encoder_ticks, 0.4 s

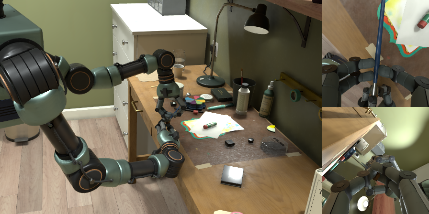R joints 16 -6 62 96 -59 -157, 608 22 67, 49 87 8, -70 34 63, 0, tips 0 -6 145, 12 1 144, -12 8 147. L joints 48 -15 54 -1 -94 139, 660 59 65, 11 -18 -98, 62 -76 21, 3, tips 0 12 129, 12 -8 131, -12 -9 130. Torso joints 642. Camera -107 -1015 741, 50 75 -43, 84 -54 4
2235,1974,2749,3141,1371,257,0,0,-6,145,12,1,144,-12,8,147,2595,1878,2660,2034,975,3635,3,0,12,129,12,-8,131,-12,-9,130,642

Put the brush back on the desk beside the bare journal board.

2236,1974,2749,3141,1371,257,13,0,-18,145,12,13,145,-12,18,146,2595,1878,2659,2035,975,3635,0,0,9,127,12,-6,130,-12,-6,129,642
